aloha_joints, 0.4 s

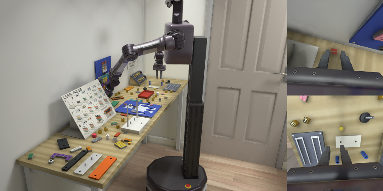R joints 74 121 -118 122 -49 -13 13, 156 -480 112, 0 0 -100, 94 -34 0, 25. L joints 78 9 -126 68 -29 -25 -40, 616 25 56, 55 -9 -83, -17 -99 0, 28. Torso joints 900. Base. Camera 224 1854 766, 3 -94 -34, -100 -3 1
[1.366, 0.155, -2.196, 1.184, -0.515, -0.438, -0.706, 0.26, 1.290, 2.114, -2.054, 2.121, -0.860, -0.223, 0.228, 0.23, 0.900, 0.000, 0.000, 0.000]

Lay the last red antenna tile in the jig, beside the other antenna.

[1.365, 0.159, -2.199, 1.182, -0.509, -0.434, -0.710, 0.26, 1.289, 2.113, -2.053, 2.126, -0.860, -0.226, 0.233, 0.23, 0.900, 0.000, 0.000, 0.000]
